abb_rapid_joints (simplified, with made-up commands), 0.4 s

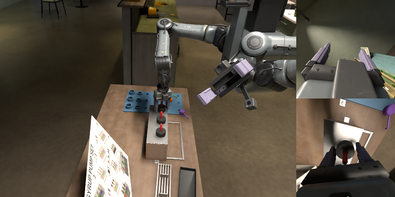R joints 94 34 -117 117 -67 -8 69, 384 -159 924, 0 0 -100, -98 -20 0, 63. L joints 20 129 -5 130 -65 -63 116, 434 585 1490, 64 74 22, 55 -25 -79, 94. Torso joints 479. Base. Camera 671 1030 1748, -14 -84 -53, -99 15 3
T_ROB_R: MoveAbsJ [93.6,34.2,-116.7,117.0,-66.6,-8.2,68.6], v10, fine, tool0;
T_ROB_R: g_MoveTo 62.5;
T_ROB_L: MoveAbsJ [19.9,129.4,-5.0,129.8,-65.1,-62.8,115.8], v10, fine, tool0;
T_ROB_L: g_MoveTo 94.0;
Set_torso [478.9];
Set_base [0.0,0.0,0.0];

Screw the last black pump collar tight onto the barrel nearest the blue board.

T_ROB_R: MoveAbsJ [97.5,32.5,-121.5,117.4,-62.8,-6.5,19.7], v50, fine, tool0;
T_ROB_L: MoveAbsJ [19.9,129.4,-5.0,129.7,-65.1,-62.7,115.7], v10, fine, tool0;
Set_base [0.0,-0.1,0.0];
